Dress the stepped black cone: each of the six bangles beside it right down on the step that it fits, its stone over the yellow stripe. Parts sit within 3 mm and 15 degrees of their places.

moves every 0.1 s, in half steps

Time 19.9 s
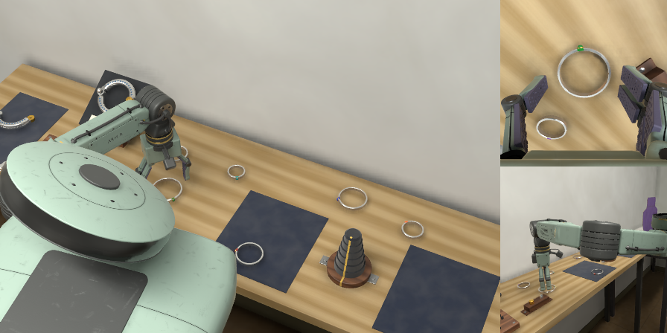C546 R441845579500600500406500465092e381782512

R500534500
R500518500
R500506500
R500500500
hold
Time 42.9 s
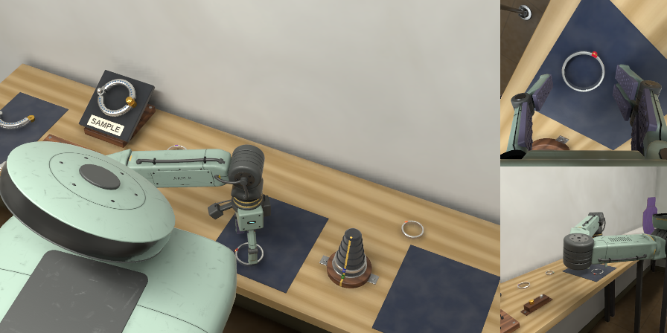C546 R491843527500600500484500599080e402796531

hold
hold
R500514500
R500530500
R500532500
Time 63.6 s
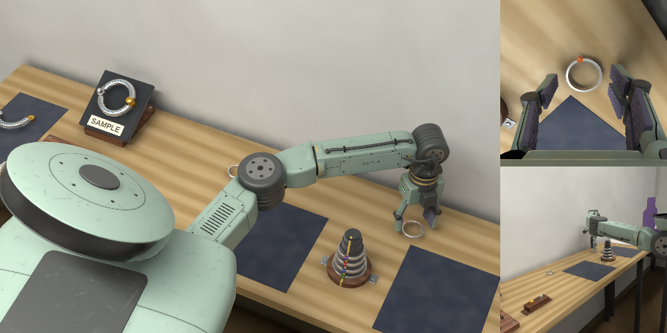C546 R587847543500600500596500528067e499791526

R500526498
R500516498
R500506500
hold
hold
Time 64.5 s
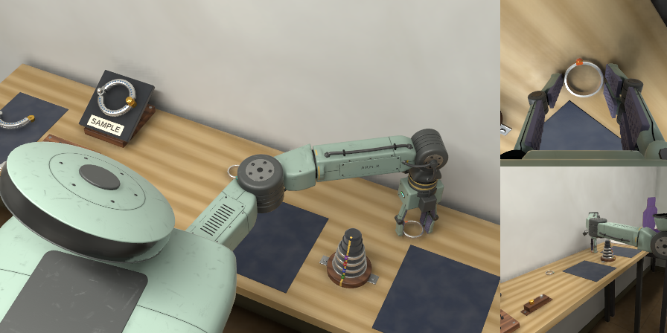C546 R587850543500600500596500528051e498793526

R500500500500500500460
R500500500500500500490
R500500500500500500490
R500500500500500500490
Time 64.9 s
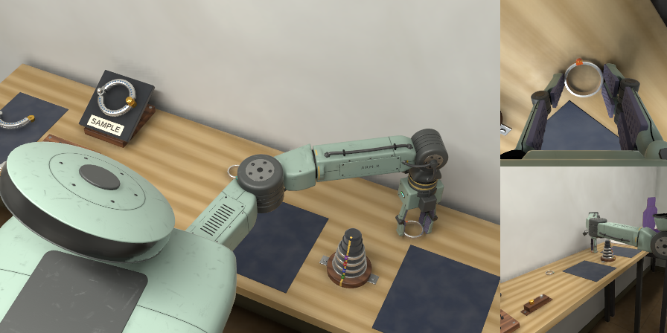C546 R587850543500600500596500528050e498793526

hold
hold
R500496500500498500500
R500478500500492500500
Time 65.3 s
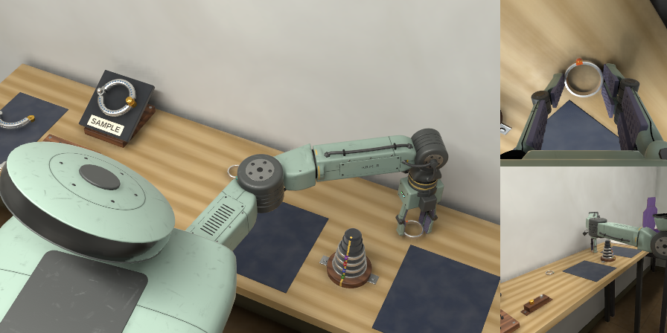C546 R587849543500600500596500529050e498793526

R498456498500484500500
R481434486500472500500e479460508
R462416473500464500500e457450520
R447412466500462500500e446448523
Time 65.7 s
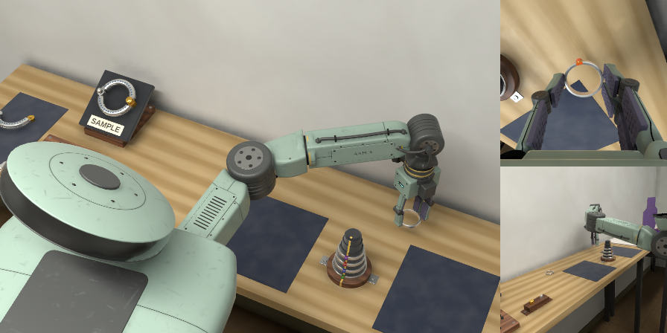C546 R581833539501600501587499549050e493785528

R441416461498462500500e444450521
R434422455498462502500e439452517
R430426452498460502500
R421442448498460502500
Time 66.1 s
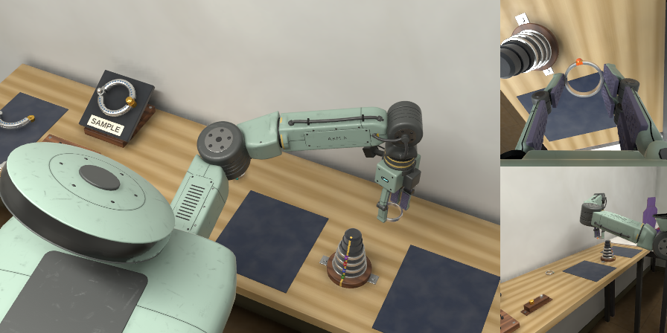C546 R567817529501600501569499573050e480775532

R415460443498460502500
R419484444498462502500e429472512
R425500448498462502500
R445506462498460500500
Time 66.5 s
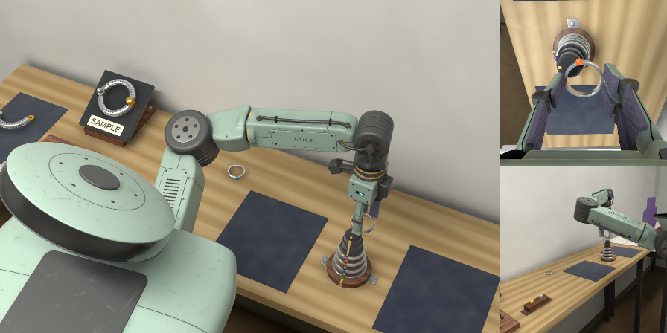C546 R552814519500600501548499587050e464769535

R464506475498458500500
R481504488498446502500e482482495
R496502496498432500500e494482495
R500500500500420500500e500502502
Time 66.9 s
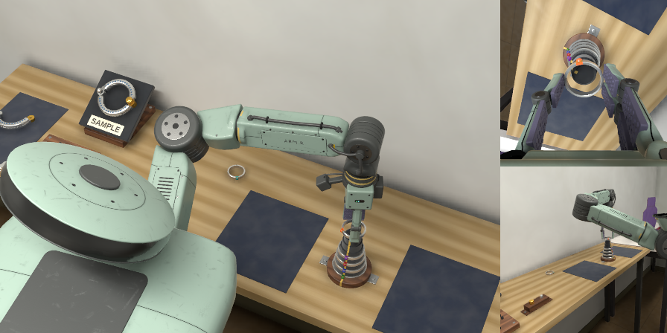C546 R547815515500600500508500600050e460766535

R500500500500412500500
R500502500500408500500e500502500
R500500500500408500500e500504500
R500500500500422500500
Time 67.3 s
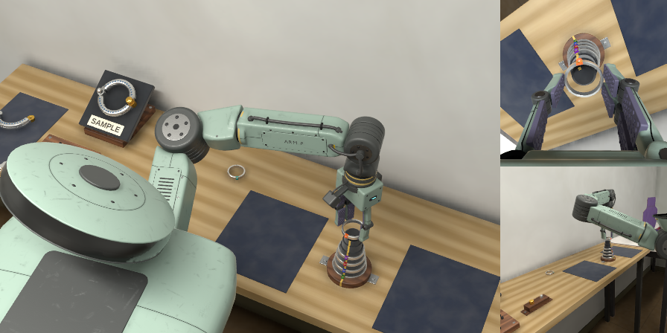C546 R547815515500600500438500578050e460767535

R500500500500442500500
R500498500500468500500
hold
hold
R500502500500500500500
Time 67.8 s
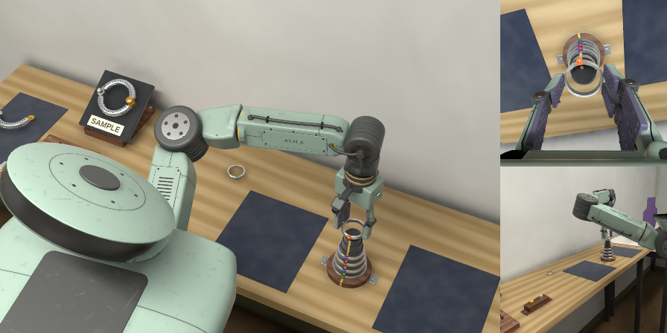C546 R547815515500600500423500564050e460765534

hold
R500502500
R500514500500500498500
R500528500
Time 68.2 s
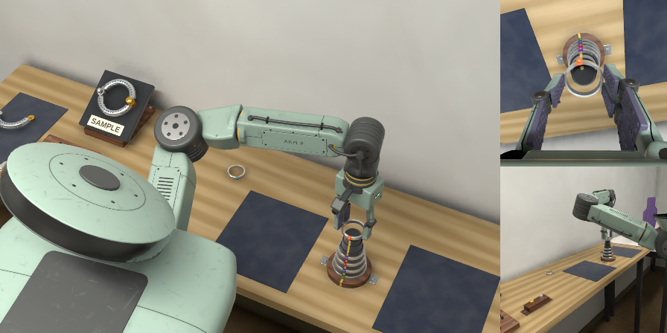C546 R547816515500600500423500564050e459766535

R498534500502500498500
R500534500e494506504
R500528500502500498500
R500524500502500498500
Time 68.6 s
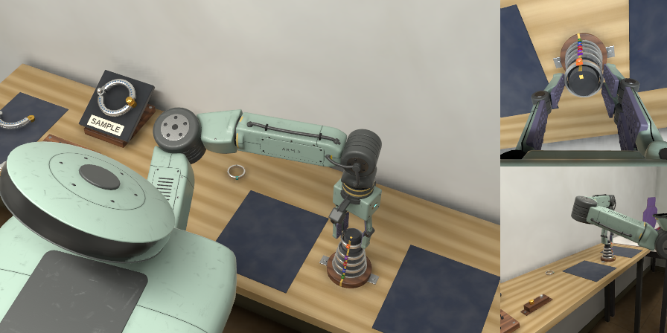C546 R547822515501600501423500564050e458768536

R500522500502500498500
R500518500
R500510500
hold
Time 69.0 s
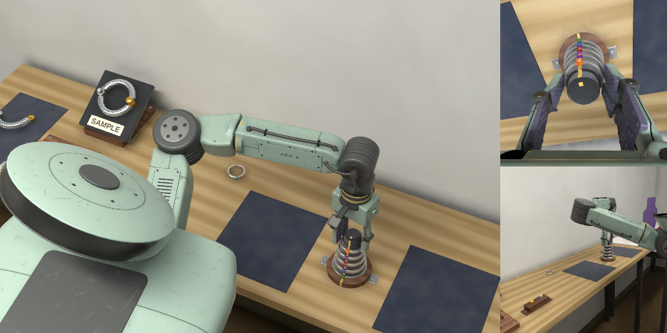C546 R547827515503600502423501564050e458770537

hold
R500502500500500500511
hold
hold
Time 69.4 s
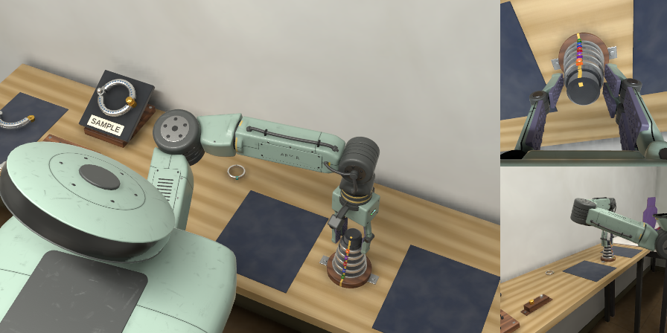C546 R547827515502600502423501564053e458770537

hold
hold
hold
R500482500500498500500
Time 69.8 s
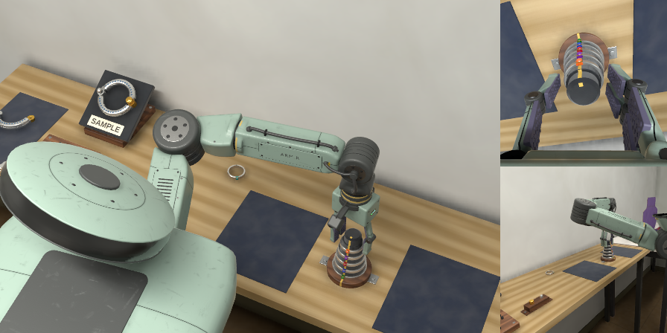C546 R547827515503600502423501564061e458770537

R500460500500496500500e502500500
R495436508500494500500e500502500
R484430521500492500500
R462450545500492500500
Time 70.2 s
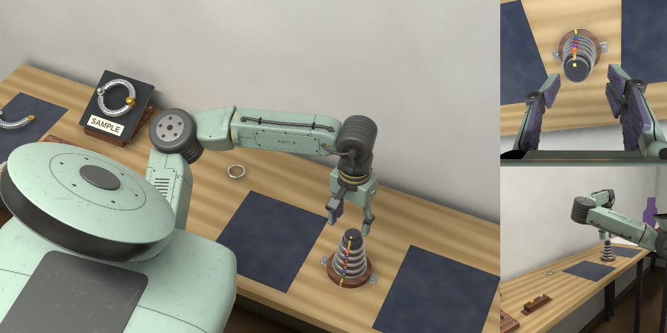C546 R544813519503600502420501560061e457768536

R443486569498492502500
R436512579498492502500
R438522577500492500500e430516506
R436526578500492500500e432512502
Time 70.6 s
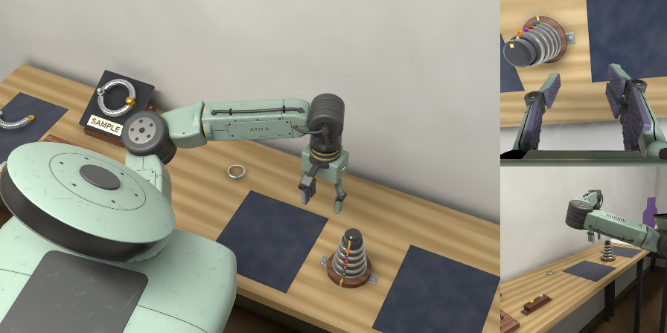C546 R530816536502600501416501555061e442771538

R438528577500492502500e438506497
R438530579500492502500e441510495
R438530577500492500500e448518496
R436530576500490500500e450522496
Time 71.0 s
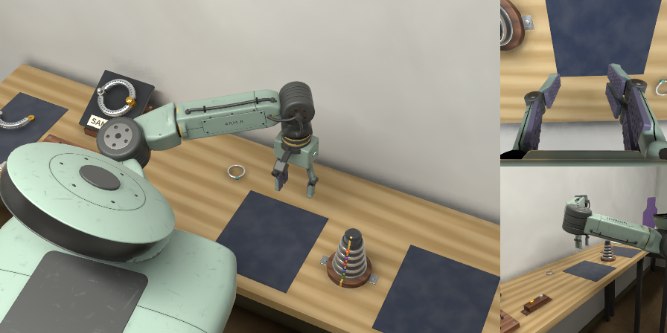C546 R516822553502600501413501549061e429775537

R438530575500490502500e455520496
R440530575500492502500e461520495
R438530577500492502500e463520495
R440530575500492500500e470520496
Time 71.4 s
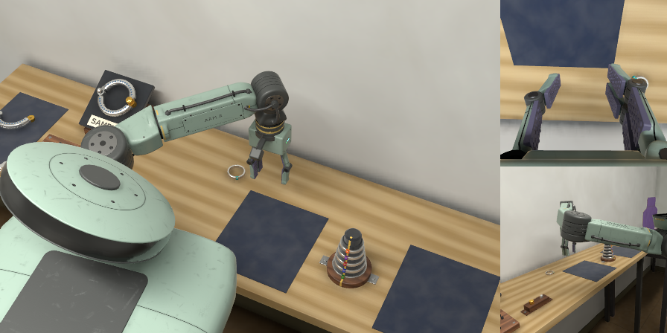C546 R503829570501600500410501544061e420779536

R438532575500492500500e474520496
R438534575500492502500e480522498
R442534573502492502500e486518499
R447534567502492500500
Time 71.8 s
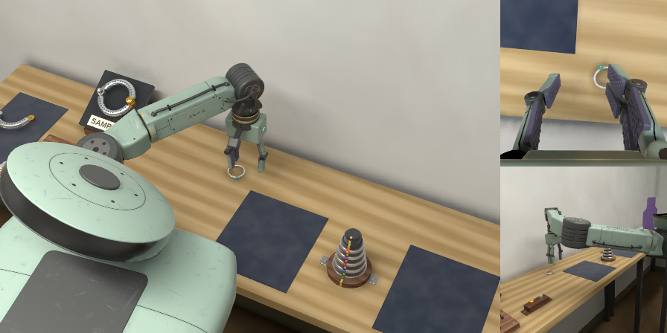C546 R489836586500600500408500538061e415784536

R454534556500492500500
R471530537500492502500
R484524521
R495512506502498500500
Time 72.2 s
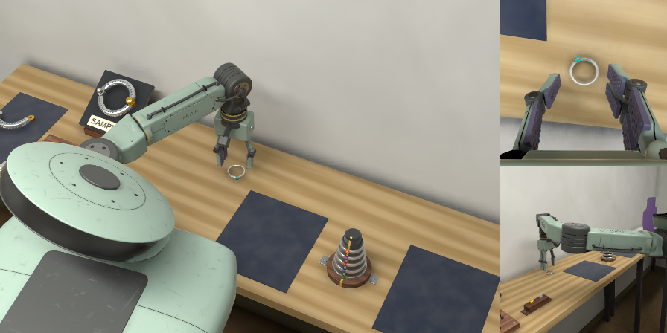C546 R484842593500600500406500534061e414788536

hold
hold
hold
R502514502
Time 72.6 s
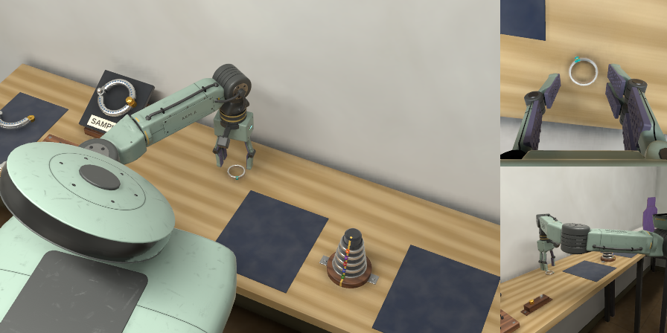C546 R484843593500600500406500533061e414788536

R502530502
R502536500
R500528498e500508502
R500514498
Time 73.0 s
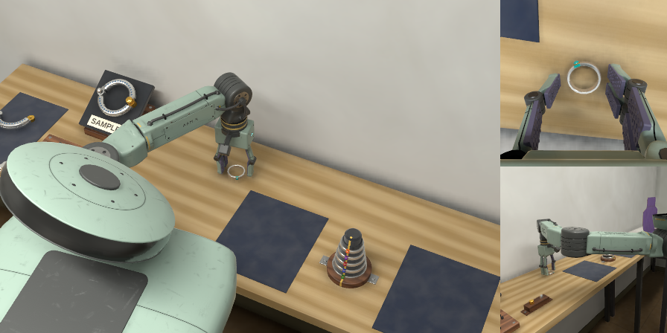C546 R484849593500600500406500533061e414791536

R500504500
hold
hold
R500500500500500500460
R500500500500500500460
